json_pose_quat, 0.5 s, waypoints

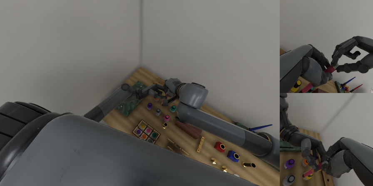R 434 -20 230, 9 -1 -100, 86 51 7, 3, tips 16 39 123, 25 59 125, 6 58 124, -14 43 56. L 439 -14 192, -17 -99 -1, -99 17 -1, 10, tips 17 -33 123, 25 -60 124, 6 -59 124, -13 -41 58. Base. Head 20 60. Camera 113 22 729, 47 17 -87, 34 -94 0
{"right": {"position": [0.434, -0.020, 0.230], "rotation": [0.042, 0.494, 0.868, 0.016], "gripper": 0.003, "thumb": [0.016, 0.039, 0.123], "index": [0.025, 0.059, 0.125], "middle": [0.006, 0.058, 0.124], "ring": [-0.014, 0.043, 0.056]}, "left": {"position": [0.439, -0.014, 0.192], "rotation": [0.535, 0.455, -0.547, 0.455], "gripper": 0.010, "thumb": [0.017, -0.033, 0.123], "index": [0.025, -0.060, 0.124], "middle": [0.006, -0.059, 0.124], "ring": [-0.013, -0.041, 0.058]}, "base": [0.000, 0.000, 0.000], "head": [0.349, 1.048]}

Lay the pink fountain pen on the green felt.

{"right": {"position": [0.434, -0.019, 0.230], "rotation": [0.042, 0.578, 0.815, 0.012], "gripper": 0.000, "thumb": [0.020, 0.069, 0.108], "index": [0.023, 0.039, 0.116], "middle": [0.006, 0.039, 0.113], "ring": [-0.013, 0.043, 0.056]}, "left": {"position": [0.439, -0.013, 0.192], "gripper": 0.000, "thumb": [0.021, -0.061, 0.111], "index": [0.024, -0.046, 0.119], "middle": [0.006, -0.044, 0.117], "ring": [-0.013, -0.042, 0.056]}, "head": [0.347, 1.046]}
